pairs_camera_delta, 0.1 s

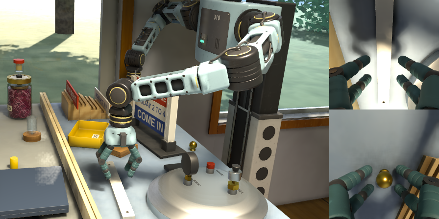R -144 -6 1750, -9 95 30, -81 11 -58, 37, tips 18 -26 131, 19 26 131, -19 25 131, -19 -26 131. L -127 166 1096, -8 95 30, 95 -1 30, 43, tips 18 30 131, 19 -30 131, -19 -30 131, -19 30 131. Base. Camera 556, 8 -95 -30

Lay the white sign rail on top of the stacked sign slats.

R: position x=+0 y=+0 z=+1 grip=-2 thumb thumb_x=+0 thumb_y=+3 thumb_z=+0 index index_x=+0 index_y=-3 index_z=+0 middle middle_x=+0 middle_y=-2 middle_z=+0 ring ring_x=+0 ring_y=+2 ring_z=+0 | L: position x=+0 y=+1 z=+0 grip=+1 thumb thumb_x=+0 thumb_y=+1 thumb_z=+0 index index_x=+0 index_y=+0 index_z=+0 middle middle_x=+0 middle_y=+0 middle_z=+0 ring ring_x=+0 ring_y=+1 ring_z=+0
